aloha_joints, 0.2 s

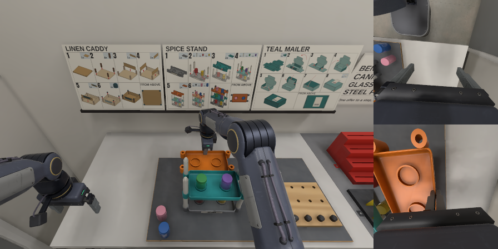R joints -19 66 -18 57 -4 62 103, 623 -91 112, 0 0 -100, 100 1 0, 3. L joints -9 -1 -30 124 -25 52 -7, 298 348 217, 0 0 -100, 0 100 0, 110. Torso joints 585. Base. Head 0 41. Camera 58 1 787, 75 0 -66, 0 -100 0
[-0.156, -0.026, -0.527, 2.169, -0.434, 0.910, -0.117, 1.00, -0.336, 1.148, -0.314, 0.995, -0.066, 1.083, 1.791, 0.02, 0.585, 0.000, 0.000, 0.000, 0.001, 0.716]

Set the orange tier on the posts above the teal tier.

[-0.155, -0.024, -0.528, 2.169, -0.433, 0.907, -0.118, 1.00, -0.351, 1.070, -0.284, 0.957, -0.102, 1.206, 1.808, 0.00, 0.585, 0.000, 0.000, 0.000, -0.002, 0.717]
